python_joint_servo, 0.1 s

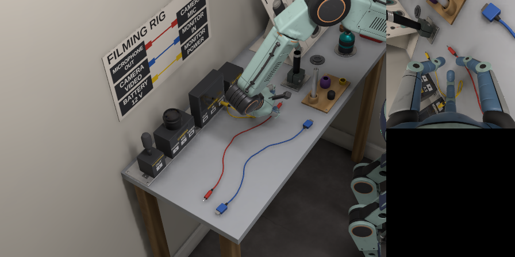R joints -23 46 95 -38 71 -24, 417 42 70, -21 -67 -71, 21 67 -71, 26, tips 0 -21 147, 18 10 147, -18 11 146. Torso joints 280. Base. Camera 233 1287 1309, 24 -64 -73, -96 -25 -9
arm.servo_j([-0.398, 0.804, 1.655, -0.657, 1.232, -0.411])
arm.gripper.move(0.026)
arm.move_thumb(0.000, -0.021, 0.147)
arm.move_index(0.018, 0.010, 0.147)
arm.move_middle(-0.018, 0.011, 0.146)
torso.move(0.280)
base.move(0.000, 0.000, 0.000)

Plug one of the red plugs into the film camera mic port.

arm.servo_j([-0.369, 0.826, 1.663, -0.663, 1.204, -0.395])
arm.gripper.move(0.025)
arm.move_middle(-0.017, 0.010, 0.146)
